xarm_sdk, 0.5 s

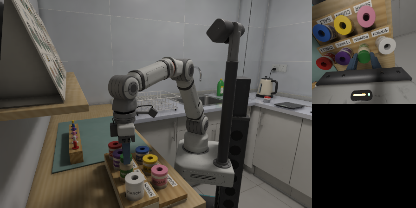R 287 563 131, 0 1 -100, -44 90 1, 37. Base. Camera 84 1053 435, 20 -95 -24, -98 -21 0
arm.set_servo_cartesian([287.3, 562.6, 130.7, 179.5, 0.3, -154.1])
arm.set_gripper_position(283)
base.move(0.0, 0.0, 0.0)

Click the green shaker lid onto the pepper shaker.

arm.set_servo_cartesian([287.3, 562.7, 142.5, 179.6, 0.1, -154.0])
arm.set_gripper_position(210)
base.move(0.1, 0.0, 0.0)
